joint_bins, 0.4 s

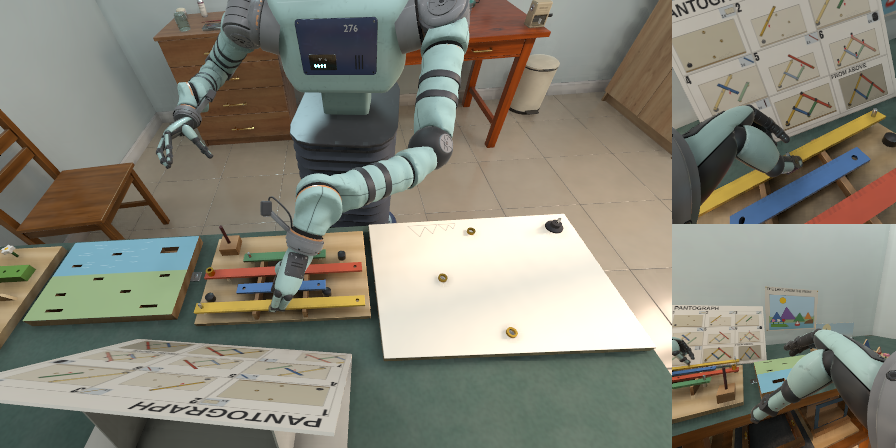R joints -33 42 20 144 40 -29 74, 358 -328 957, 61 55 -57, 79 -50 37, 81, tips 13 -10 103, 18 89 104, 3 90 105. L joints 62 11 -38 66 41 -70 90, 645 -51 872, 8 -48 -87, -99 -17 0, 14, tips 13 -21 104, 13 -58 105, 5 -37 63. Torso joints 232. Base. Camera 887 139 1380, -64 -15 -75, -16 99 -7

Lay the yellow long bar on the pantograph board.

128 128 128 128 128 128 128 255 128 128 128 128 128 128 128 128 128 127 126 127 122 127 132 125 45 128 128 128 128 128 128 128 128 128 128 128 128 128
